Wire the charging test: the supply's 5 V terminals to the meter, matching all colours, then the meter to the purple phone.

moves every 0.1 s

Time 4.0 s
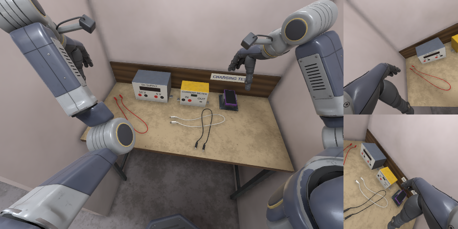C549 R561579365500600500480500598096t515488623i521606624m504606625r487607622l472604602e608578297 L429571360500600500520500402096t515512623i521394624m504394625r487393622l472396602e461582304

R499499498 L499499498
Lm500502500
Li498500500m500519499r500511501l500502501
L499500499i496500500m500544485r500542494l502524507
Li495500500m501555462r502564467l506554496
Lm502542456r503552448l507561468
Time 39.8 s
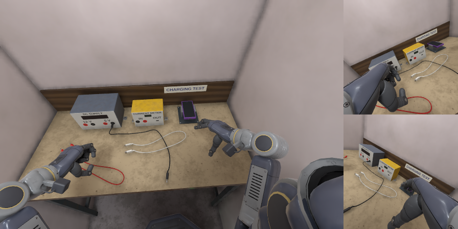C550 R531627329463592508464477590096t515488623i521606624m504606625r487607622l472604602e544632243 L430627308530593522503522403011t518472606i518434608m506457574r490460566l479461560e451632223

hold
hold
hold
hold
hold
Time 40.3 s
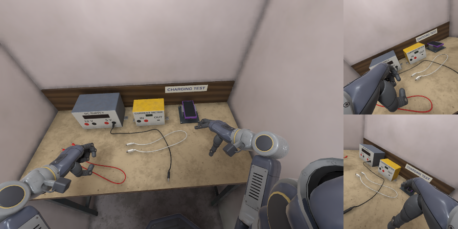C549 R533627330463593509464477590096t515488623i521606624m504606625r487607622l472604602e546632245 L431627308530593522503522403011t518472606i518434608m506457574r490460566l479461560e453632224

hold
hold
hold
L498499501500494499500
L495500503499487499500
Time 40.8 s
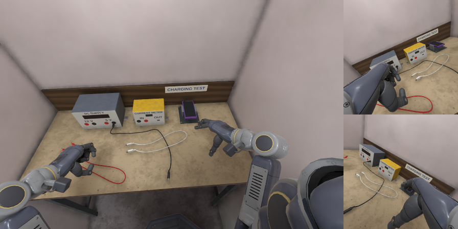C549 R533627330463593509464477590096t515488623i521606624m504606625r487607622l472604602e546632244 L431627309530593523507522403011t518472606i518434608m506457574r490460566l479461560e453632224

L492501505499480498500
L489503506498474497500
L487504507498470497500
L485505510499469497500
L483507512500469497500
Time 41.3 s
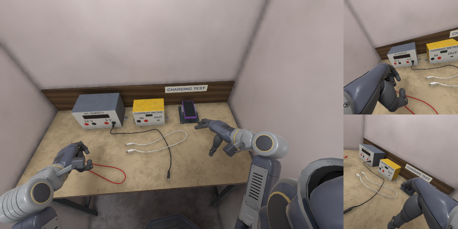C549 R532627330463593509464477590096t515488623i521606624m504606625r487607622l472604602e546632245 L424629313521592533553517417011t518472606i518434608m506457574r490460566l479461560e454631217

L481509513500469497500
L478510513500469497500
L477510514501469497500
L477511515501469497500
L477512516501469496500
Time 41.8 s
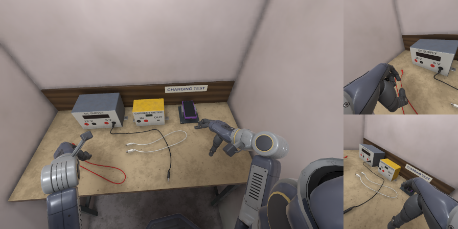C549 R532627330463593509464477590096t515488623i521606624m504606625r487607622l472604602e546632244 L413634321507591541588513455011t518472606i518434608m506457574r490460566l479461560e449633224

L476512516502469497500
L476513516502468497500
L477514515503468497500
L477513515503469498500
L478514515503469498500
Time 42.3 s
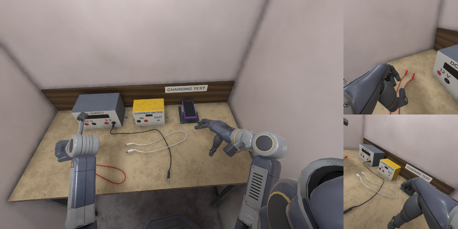C549 R533627330463593509464477590096t515488623i521606624m504606625r487607622l472604602e546632244 L398642331485590542598507518011t518472606i518434608m506457574r490460566l479461560e442633244

L480514515504469498500
L481514514504470499500
L482514512504470499500
L484515511504470499500
L486516511503473500500
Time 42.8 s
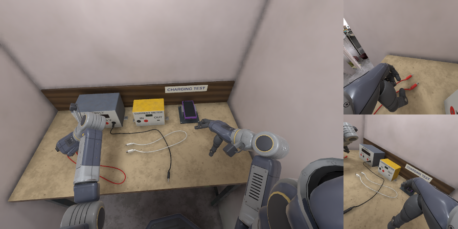C549 R533627330463593509464477590096t515488623i521606624m504606625r487607622l472604602e546632244 L387651339465587534572502570011t518472606i518434608m506457574r490460566l479461560e439626266

L488518509502480500500
L491518505502488500500
L495512502
hold
hold
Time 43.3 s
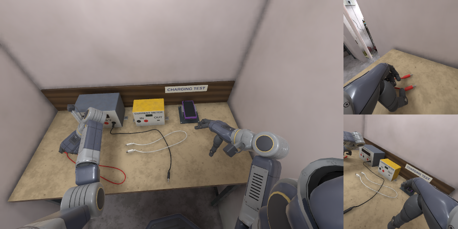C549 R533627329463593509464477590096t515488623i521606624m504606625r487607622l472604602e546632244 L383658342458586528556500583011t518472606i518434608m506457574r490460566l479461560e438621275

hold
L498506502
L495513504
L492517505500500499500
L492518505500501499500t500496500i500504500
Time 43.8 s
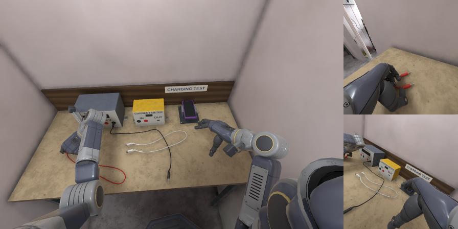C549 R533627329463593509464477590096t515488623i521606624m504606625r487607622l472604602e546632244 L381663343459587528556500583011t518472606i518434608m506457574r490460566l479461560e437620277

L493515504t500495500i500505500
L495511503i500505500
L497505501i501505500
L499501500i501505500
Lt500499500i501505500
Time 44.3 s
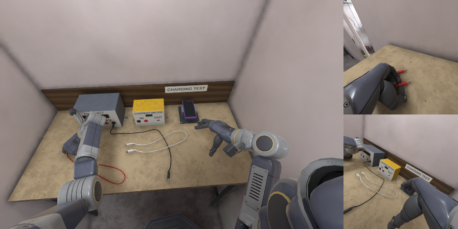C549 R533627329463593509464477590096t515488623i521606624m504606625r487607622l472604602e546632244 L378668345459587528557500582003t518467606i518440608m506457574r490460566l479461560e435618279

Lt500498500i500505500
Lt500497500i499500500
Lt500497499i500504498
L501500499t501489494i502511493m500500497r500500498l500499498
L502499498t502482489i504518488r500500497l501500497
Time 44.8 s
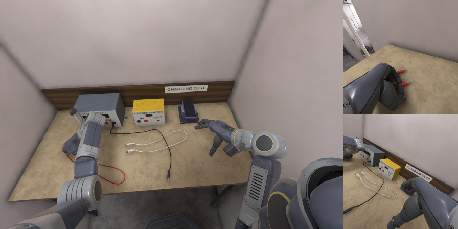C549 R532627330463593509464477590096t515488623i521606624m504606625r487607622l472604602e546632244 L378668345459587528557500582000t518465606i519444608m506457574r490460566l479461560e435618279

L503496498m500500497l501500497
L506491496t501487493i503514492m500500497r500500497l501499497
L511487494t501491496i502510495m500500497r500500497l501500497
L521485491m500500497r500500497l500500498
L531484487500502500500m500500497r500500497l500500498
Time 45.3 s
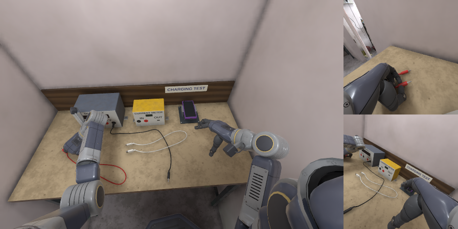C549 R533627329463593509464477590096t515488623i521606624m504606625r487607622l472604602e546632244 L384663343459587528557500582000t518464606i519445608m506456568r491460561l479460555e438621275

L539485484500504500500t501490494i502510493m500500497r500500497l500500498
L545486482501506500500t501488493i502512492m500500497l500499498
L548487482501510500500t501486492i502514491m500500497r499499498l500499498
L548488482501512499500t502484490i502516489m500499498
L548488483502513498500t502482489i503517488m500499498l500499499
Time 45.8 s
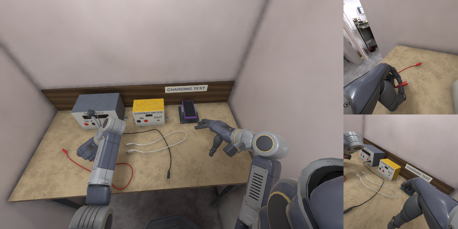C549 R533627329463593509464477590096t515488623i521606624m504606625r487607622l472604602e546632244 L406656335464587534567499574000t517464606i520445608m506456564r490460558l479459552e445629260

L548488484502515498500t503480487i504519486m500499499r500499499
L547488485502516498500l500499499
L547488486502517497500r500498499
L548487487503518496500
L548487488503519496500
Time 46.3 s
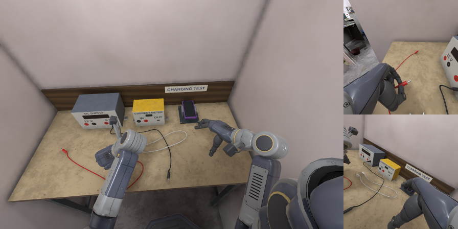C549 R532627330463593509464477590096t515488623i521606624m504606625r487607622l472604602e546632244 L436649327482586548587491548000t518464606i519445608m506455563r490458556l478458551e447632247

L547487489502520496500
L547487491501522495500
L547487492501524495500t502482489i504518488r500499499
L548487493502525495500t502484490i504516489
L547487494501526495500t501489493i502512492m500499499
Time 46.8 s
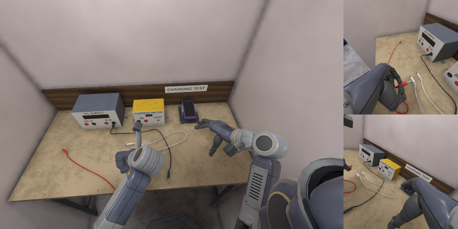C549 R532627330463593509464477590096t515488623i521606624m504606625r487607622l472604602e546632244 L460642322508585552598483511000t518464606i519445608m506455563r490457556l478458551e446633242

L546487495500527494500t501492495i502509494
L546487497500527494500
L547487499499526494500t501490495i500510494
L548487501498521493500t501491495
L548487503498515492500t501489494i502511493m500501501
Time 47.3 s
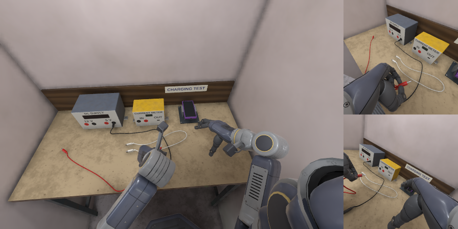C549 R532627330463593509464477590096t515488623i521606624m504606625r487607622l472604602e546632244 L491634321543582538588471462000t518465606i519445608m506454562r490457555l478458551e449632247

L546489507497510491500t501490495i502510494
L543491510496506491500t502488493i502512492
L534494513496500491500t502486492i500514491
L523498515497495492500t503484490i501515489e510492520
L510503517499490494500t502484491i502515490
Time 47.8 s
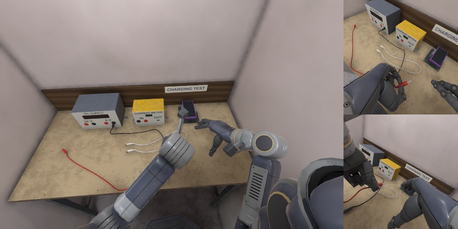C549 R532627330463592509464477590096t515488623i521606624m504606625r487607622l472604602e545632244 L512631326558576530579456459000t518465606i519445608m506455563r490457555l478458551e457628261

L498507519499486497500t502489494i502511493m500499499
L486512521500482498500t501491496i501509495
L476516522500480499500
L466520521500482500500
L459521519500485500500
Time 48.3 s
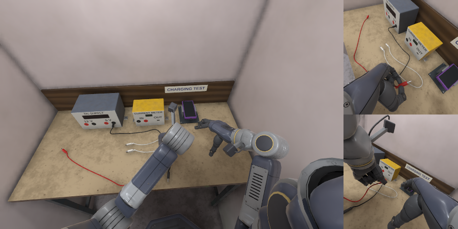C549 R532627330463592509464477590096t515488623i521606624m504606625r487607622l472604602e545632244 L503638339548575546587453486000t518465606i519445608m506454562r490457555l478458551e457627263

L456522516500488500500
L455522515501491500500
L455521513501494500500
L457520511500497501500
L463517509500498501500t501491495m500501501
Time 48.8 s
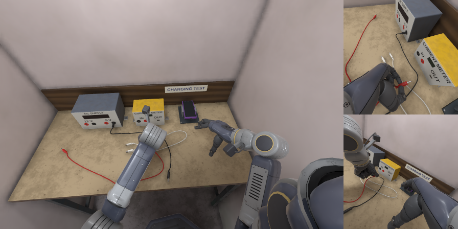C549 R532627330463592509464477590096t515488623i521606624m504606625r487607622l472604602e546632244 L479650348541575553588453499000t518465606i519445608m506454562r490457555l478458551e451630256

L470514507t501490495i502510494
L479509504t501491495i502509494
L488505501
L494501500
hold
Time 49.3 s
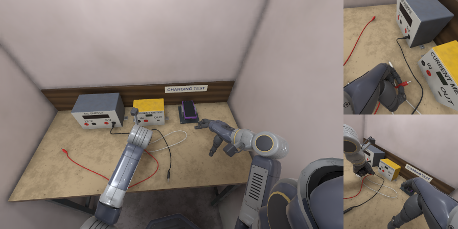C549 R532627330463593509464477590096t515488623i521606624m504606625r487607622l472604602e546632244 L469655351540575553588453500000t518465606i519445608m506455563r490457555l478458551e448631254

L500499499
hold
hold
L500500507498501500500
L499502516495501499500
L497504524490501499500
